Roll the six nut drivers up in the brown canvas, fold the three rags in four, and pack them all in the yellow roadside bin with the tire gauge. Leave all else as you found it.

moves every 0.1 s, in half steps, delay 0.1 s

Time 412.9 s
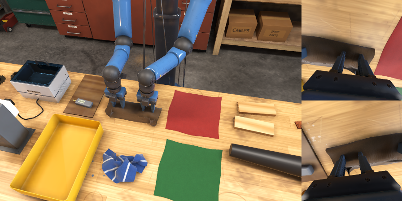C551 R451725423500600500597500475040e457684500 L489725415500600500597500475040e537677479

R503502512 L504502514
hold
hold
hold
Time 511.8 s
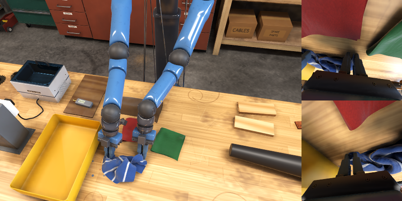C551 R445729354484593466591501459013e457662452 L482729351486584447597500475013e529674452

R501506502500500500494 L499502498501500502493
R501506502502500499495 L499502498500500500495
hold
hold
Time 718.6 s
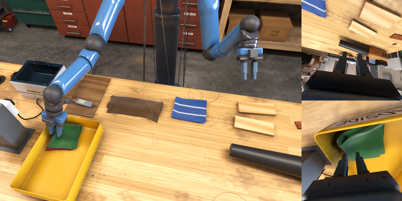C551 R381716377476594477595518475026e428659463 L602674414501571429600500502030e580699494

R519458503499500492505
R522456501499500492500
R521454502499500492503
R522452499498500490500
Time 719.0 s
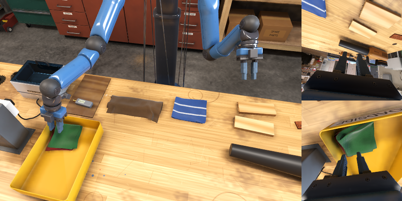C551 R386706377482595476596512475034e428660464 L602674414501571429600500502030e580699494

R522456501498500490508
R532462503498500490500
R543468503499500492508
R547472503499500492500
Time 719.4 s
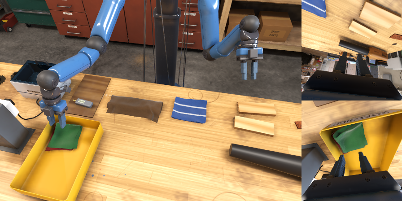C551 R393698377488596474597505475050e429661464 L602674414501571429600500502030e580699494

R544474505499500492500
R528484503499500494500
hold
hold
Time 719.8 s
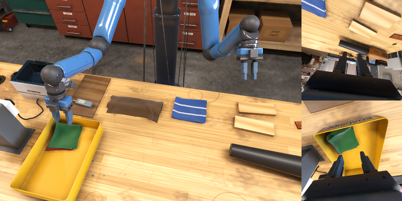C551 R399694378492596474597501475050e431662464 L602674414501571429600500502030e580699494

hold
R500500500
hold
L500496500
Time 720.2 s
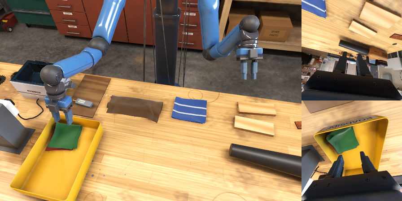C551 R399695378492596474597501475050e431662464 L602674414501571429600500502030e580699494

R500500500e501496502 L500490500e501490497
Re502490504 L500482500e500482500
R498502501e502484505 L500476500e499476503
Re503482507 L501472502e499472503
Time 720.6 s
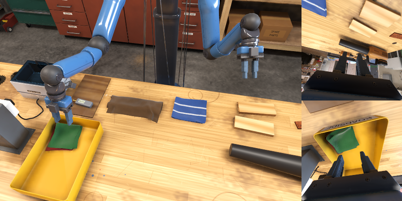C551 R399695377492596474597501475050e431660465 L602670414501571429600500502030e580696493

Re503478507 L501470502e498468501
Re503476507 L500466500e498464501
Re503472507 L500462500e500460500
Re503470507 L498458501e500458500
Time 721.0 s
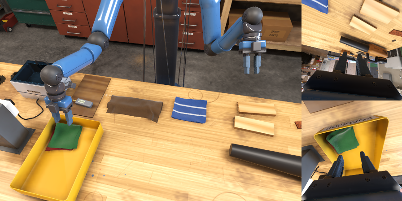C551 R399695378492596474597501475050e432654466 L602663414501571429600500502030e580688493

Re503470507 L499458503e500458500
Re502470505 L501460502e500460500
Re502470505 L500462500e500460500
Re502468505 L500464500e498462501
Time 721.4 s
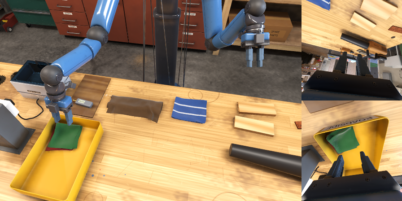C551 R399695378492596474597501475050e432647467 L602654414501571429600500502030e580680493

Re502470504 L500468500e499464503
R500498500e502474504 L500472500e498470501
Re501480502 L500478500e500476500
R500496500 L500484500e500484500
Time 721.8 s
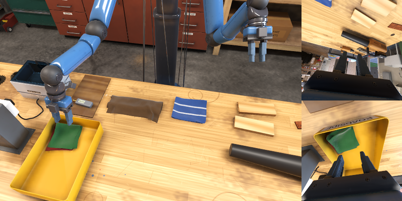C551 R399695378492596474597501475050e432641467 L602648414501571429600500502030e580673494

L501490502e500490500
hold
L500498500
hold
hold
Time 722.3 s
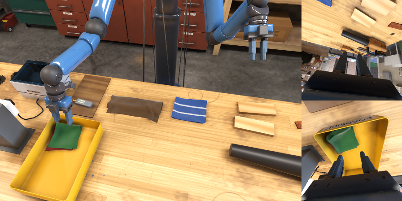C551 R399695377492596474597501475050e432640467 L602647414501571429600500502030e580672494

hold
R528502518497516499509
R555504537497532499517
R567506547497536499500
R567502547495536498526
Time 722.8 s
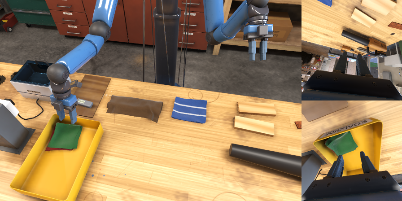C551 R406695382489596474592500461050e439650474 L602647414501571429600500502030e580672494

R566506545497536497500
R565506544497538497518
R565506544497538497500
R563506544497536497509
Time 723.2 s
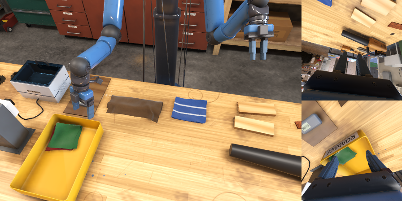C551 R421696392483595474577496436085e449660484 L602647414501571429600500502030e580672494

R563506544497536499500
R562506543497536499500
R558508538497534499500
R549510533496532500500
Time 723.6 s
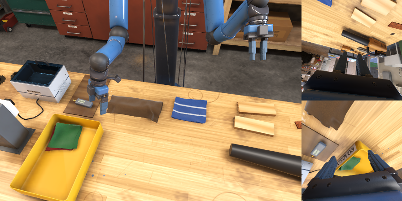C551 R435698401477595477557494418094e456665492 L602647414501571429600500502030e580672494

R545514528496532500500
R543514529496532500500
R546512530496532502500
R546512530496532502500
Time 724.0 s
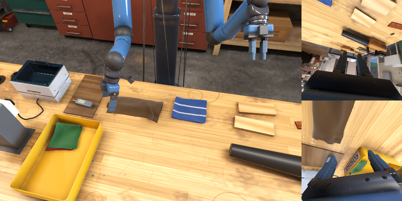C551 R445700408472594480535491407094e461668497 L602647414501571429600500502030e580672494

R546512530496532500500
R546512530496532500500
R548514529496532502500
R546514530496532502500
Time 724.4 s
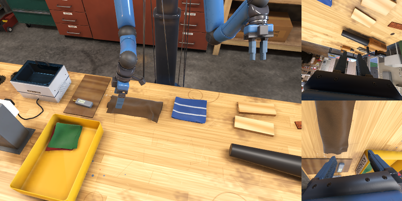C551 R456703414467593485512488401094e465669500 L602647414501571429600500502030e580672494

R546512530496532500500
R546514530496530500500
R541522528498526501500
R532530528502522499500
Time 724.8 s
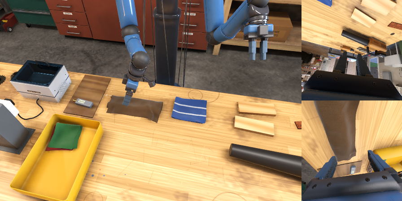C551 R466707421463592490489485402094e468670502 L602647414501571429600500502030e580672494

R529534527504518498500
R528532525504516498500
R518520516502510499500
hold
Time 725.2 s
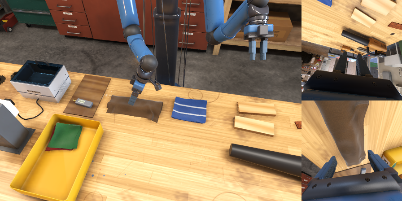C551 R472713426462593497475487404094e470670503 L602647414501571429600500502030e580672494

hold
hold
R499510498502500499500
R498520496504500498500
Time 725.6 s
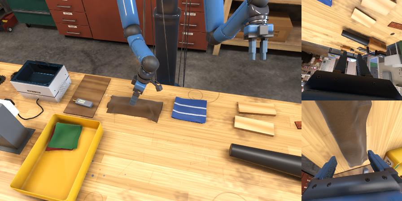C551 R472715426463593498475488404094e470670503 L602647414501571429600500502030e580672494

R498524495504500498500
R499524494504500500500
R500524496504500500500
R500522496504500498500
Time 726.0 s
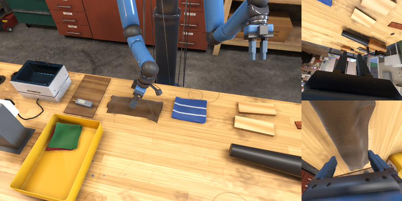C551 R472720425463593501475491404094e470669501 L602647414501571429600500502030e580672494

R499518498504500498500
R500514500504500498500
R500512500504500498500
R499512498504500498500
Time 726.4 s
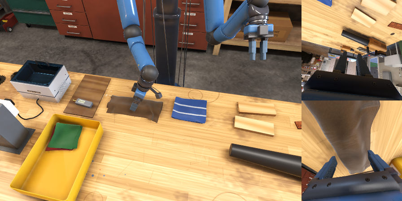C551 R472724425464593504474494403094e470668499 L602647414501571429600500502030e580672494

R499512498504500498500
R500514500505500498500
R500512500
R500510500504500500500
